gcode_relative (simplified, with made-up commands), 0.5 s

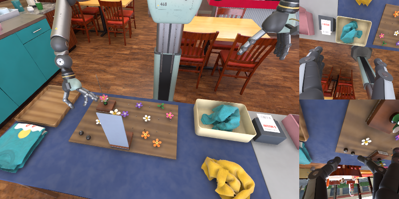R 575 -480 138, 46 21 -86, -36 93 3, 42, tips 0 -31 145, 23 102 129, 0 29 147, -23 102 129. L 469 353 438, 0 0 -100, 0 -100 0, 126, tips 0 76 145, 23 -74 147, 0 -74 147, -23 -74 147. Base. Camera 1045 -38 718, -69 -7 -72, -10 99 0

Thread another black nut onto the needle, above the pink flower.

T1 G91 G1 X86.4 Y51.2 Z-50.7 A-0.4 B1.0 C0.7 S41.9
T2 G91 G1 X0.0 Y0.6 Z-0.1
